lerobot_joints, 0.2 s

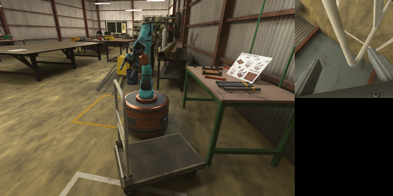R joints 13 -5 114 -34 32 -10, 703 -221 952, 58 -44 -69, -13 78 -61, 80. Base. Camera 1750 -211 1214, -91 12 -40, 13 99 1
{"j1.pos": 13.5, "j2.pos": -5.3, "j3.pos": 113.6, "j4.pos": -33.8, "j5.pos": 31.9, "j6.pos": -10.4, "grip.pos": 73, "forward.pos": 0.0, "left.pos": 0.0, "turn_left.pos": 0.0}

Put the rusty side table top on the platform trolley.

{"j1.pos": 11.6, "j2.pos": -10.2, "j3.pos": 113.5, "j4.pos": -27.7, "j5.pos": 36.5, "j6.pos": -11.9, "grip.pos": 73, "forward.pos": 0.0, "left.pos": -0.2, "turn_left.pos": 0.0}
